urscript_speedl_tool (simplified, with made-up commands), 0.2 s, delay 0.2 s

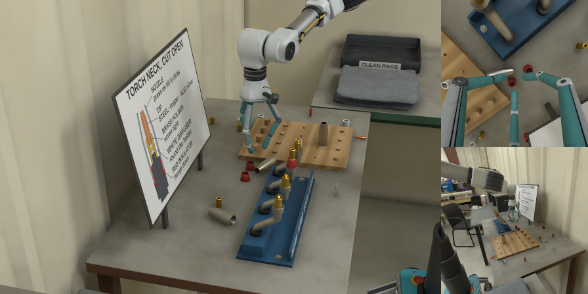R 77 774 1421, 1 100 0, -100 1 -8, 35, tips 0 -24 199, 20 12 200, -21 12 200. Base. Camera 869, -1 48 88, 100 2 0

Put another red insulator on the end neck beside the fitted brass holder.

speedl(in_tool([-0.020, 0.000, 0.029, 0.00, 0.00, -0.13]), a=5)
rq_move(205)
set_thumb([0.000, 0.000, 0.000])
set_index([0.000, 0.000, 0.000])
set_middle([0.000, 0.000, 0.000])
set_base([0.000, 0.000, 0.00])
